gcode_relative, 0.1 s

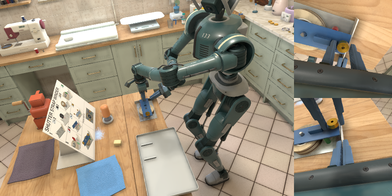R 423 -50 23, 89 0 -45, 0 -100 0, 3. L 479 -36 50, 0 1 -100, 6 -100 -1, 31. Base. Camera 548 1052 880, -7 -79 -61, -98 18 -13

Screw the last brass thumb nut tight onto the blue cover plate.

T1 G91 G1 X0.0 Y0.0 Z0.0 A0.0 B0.0 C0.0 S0.0
T2 G91 G1 X0.0 Y-0.5 Z0.1 A0.1 B0.0 C12.4 S30.5
